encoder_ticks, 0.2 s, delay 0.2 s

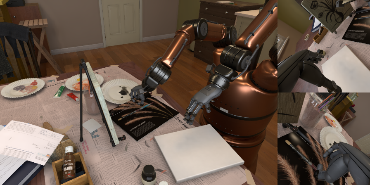R joints -19 73 -6 52 -56 69 123, 648 -84 799, 13 3 -99, 22 -98 0, 13, tips 14 21 90, 14 57 92, 5 36 62, -8 34 56. L joints -22 30 -31 105 -5 10 -2, 557 208 902, 0 0 -100, -100 0 0, 81, tips 13 10 103, 18 -89 104, 3 -89 105, -11 -90 102. Torso joints 14. Camera 977 580 1315, -39 -76 -52, -88 47 -1
1830,2877,1982,2645,1410,2837,3443,13,14,21,90,14,57,92,5,36,62,-8,34,56,1796,2389,1694,3248,1992,2157,2021,81,13,10,103,18,-89,104,3,-89,105,-11,-90,102,14

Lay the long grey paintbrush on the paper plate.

1838,2925,1976,2605,1415,2830,3456,13,14,21,90,14,57,91,5,36,62,-9,34,56,1797,2390,1694,3247,1992,2158,2021,81,13,10,103,18,-89,104,3,-89,105,-11,-90,102,14
